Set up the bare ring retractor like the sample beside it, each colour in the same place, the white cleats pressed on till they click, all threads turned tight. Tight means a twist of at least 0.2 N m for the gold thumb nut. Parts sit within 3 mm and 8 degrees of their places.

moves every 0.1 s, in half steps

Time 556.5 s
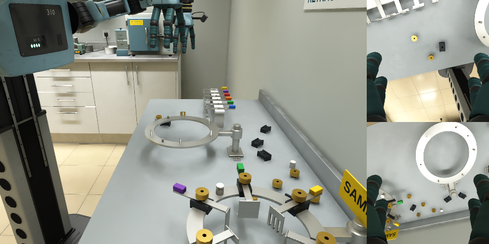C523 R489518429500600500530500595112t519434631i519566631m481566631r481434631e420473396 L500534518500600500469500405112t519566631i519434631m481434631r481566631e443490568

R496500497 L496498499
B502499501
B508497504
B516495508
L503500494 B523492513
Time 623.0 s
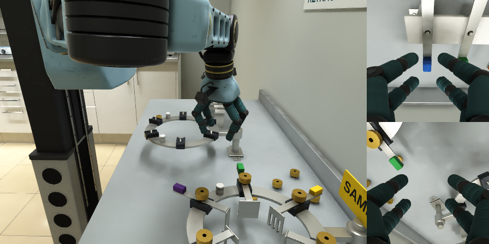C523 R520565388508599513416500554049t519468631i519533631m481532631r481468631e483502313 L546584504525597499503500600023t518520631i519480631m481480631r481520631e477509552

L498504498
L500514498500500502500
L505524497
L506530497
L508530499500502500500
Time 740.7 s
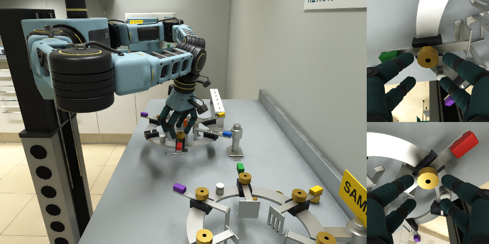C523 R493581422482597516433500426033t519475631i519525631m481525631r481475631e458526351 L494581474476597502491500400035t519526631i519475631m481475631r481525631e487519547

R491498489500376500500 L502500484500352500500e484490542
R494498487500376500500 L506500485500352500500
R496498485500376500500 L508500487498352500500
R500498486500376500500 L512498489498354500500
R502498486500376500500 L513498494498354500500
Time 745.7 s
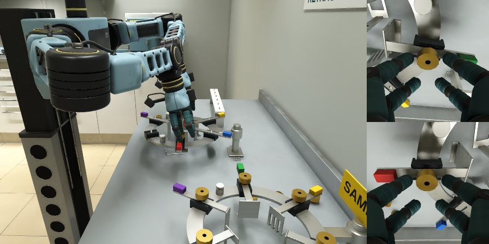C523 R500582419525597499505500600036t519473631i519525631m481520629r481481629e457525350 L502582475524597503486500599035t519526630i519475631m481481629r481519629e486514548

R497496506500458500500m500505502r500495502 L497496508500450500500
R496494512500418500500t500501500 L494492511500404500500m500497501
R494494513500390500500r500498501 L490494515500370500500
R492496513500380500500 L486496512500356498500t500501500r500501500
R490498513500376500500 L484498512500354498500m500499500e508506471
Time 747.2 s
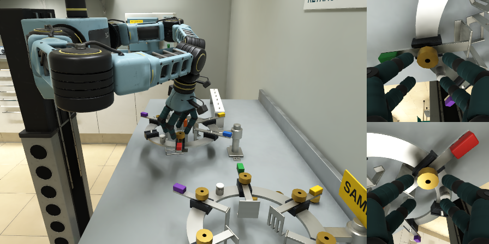C523 R493581422482597516433500426034t519475631i519525631m481525631r481475631e458525351 L494581474476597502490500400035t519525631i519475631m481475631r481525631e487518546

R489500488500376500500 L502498484500352500500e484494544
R494498487500376500500 L506498487500352500500e485492538
R498498486500376500500 L508498487498354500500e483486538
R500498486500376500500 L512500489498354500500
R502500486500376500500 L513500494498354500500
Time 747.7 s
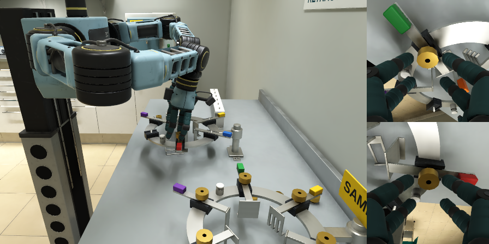C523 R492581418477597495520500402034t519475631i519525631m481525631r481475631e465525356 L496582470488597480585499448035t519525631i519475631m481475631r481525631e483515555

R504498486500376500500 L515498496498352502500
R508500487498376500500e516490516 L516498500498352502500
R509500491498376500500 L516498504498352502500
R511500493500376500500t500505500i500495500m500495500r500505500 L513500508500354500500t500495500i500505500m500506500r500495500
R513502496500376500500t500510500i500490500 L511502510500352500500t500490500i500510500m500510500
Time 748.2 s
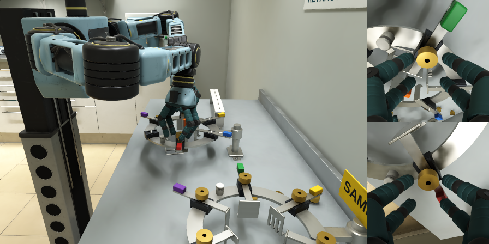C523 R494581415490597478591500459032t519476631i519525631m481524631r481476631e467524359 L500581471513597480585500553033t519525631i519475631m481476631r481524631e482511556

R512504498500384500500t500504500m500495500r500505500 L509504511500360500500m500505500r500495500e513484463
R508502499500418500500t500504500i500496500m500495500r500505500 L507504509498402500500t500496500i500504500m500505500r500495500
Rt500499500i500502500m500495500r500505500 L503502506500450500500t500501500i500498500m500503500r500495500
R500500500500486500500t500507498i500489497m500490497r500510497 Lt500493497i500509497m500509497r500491497
Rt500520491i500468484m500472485r500528485 L498500502500496500500t500479491i500530486m500528486r500473486
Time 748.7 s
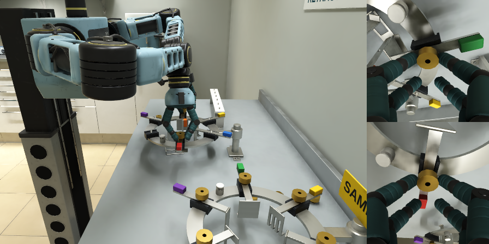C523 R497582415503597476599500513022t519481631i519519631m481516631r481484631e466523358 L502582473523597492535500594022t519519631i519480631m481485631r481516631e484509551

Rt500532482i500455468m500459470r500541470 Lt500468482i500545469m500540470r500460471
Rt499534479i500453462m500464469r500536469 Lt500466479i500548462m500537468r500463469
R496498501500508500500i500453464m500468474r500532474 L496498499500508500500i500547463m500532472r500467473
R492498501500546500500i500453463m500468473r500532473 L493498495500548500500
R488498502500588500500i500453462 L489498490500592500500i500547462m500532472r500467472
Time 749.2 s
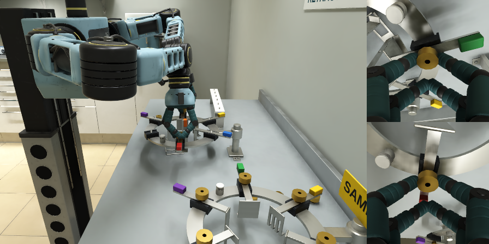C523 R496582415502597476600500505018t518483630i519517631m481505626r481495626e466524358 L502582472522597490542500591018t519516630i519482631m481496626r481506626e484509551

R483498504500620500500t501533480e509504509 L485498490500626500500
R483498508500632500500e504500503 L483498490500640500500
R482498510500634500500 L481498493500642500500e493514519
R484498514500634500500 L480498497500644500500
R488498516500634500500 L480498501498642500500
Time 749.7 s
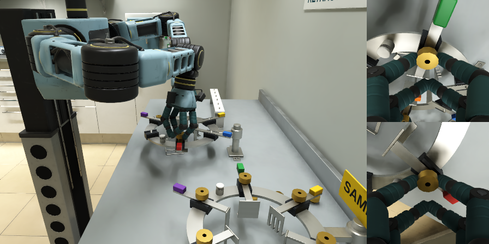C523 R493582416482597485562500422018t519483630i519517631m481505626r481495626e466524358 L499582470503597477599500514018t519516630i519482631m481496626r481505626e482513556

R492498517500634500500 L479498505498642500500
R495498520500634500500 L480498511498642498500
R497498520500634500500 L482498514500642498500
R501498518500634500500 L486498516500644498500e517510462
R503498519500634500500 L489498519500644500500e518508458
